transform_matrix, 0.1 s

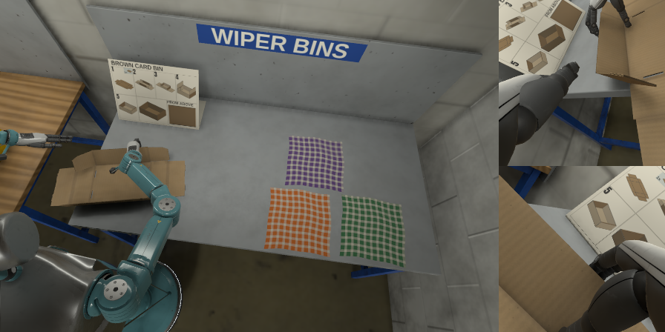R 637 54 847, 18 9 -98, 89 40 20, 73, tips 16 0 126, 21 85 126, 5 93 126. L 527 384 928, -6 -6 -100, -75 66 1, 27, tips 55 -104 74, 26 -140 101, 4 -150 106. Base. Camera 140 -542 1978, 44 5 -90, 21 -98 5
right matrix: -0.412 0.894 0.177 0.637 0.911 0.401 0.095 0.054 0.014 0.201 -0.980 0.847; gripper: 0.073; thumb: 0.016 0.000 0.126; index: 0.021 0.085 0.126; middle: 0.005 0.093 0.126
left matrix: -0.654 -0.755 -0.058 0.527 -0.752 0.656 -0.059 0.384 0.083 0.005 -0.997 0.928; gripper: 0.027; thumb: 0.055 -0.104 0.074; index: 0.026 -0.140 0.101; middle: 0.004 -0.150 0.106
base: 0.000 0.000 0.000

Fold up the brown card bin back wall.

right matrix: -0.412 0.897 0.161 0.633 0.911 0.404 0.082 0.053 0.008 0.181 -0.984 0.841; gripper: 0.071; thumb: 0.016 0.002 0.126; index: 0.021 0.083 0.126; middle: 0.005 0.091 0.126
left matrix: -0.654 -0.754 -0.059 0.527 -0.752 0.656 -0.059 0.384 0.083 0.006 -0.997 0.927; thumb: 0.055 -0.104 0.075; index: 0.026 -0.144 0.097; middle: 0.004 -0.153 0.102
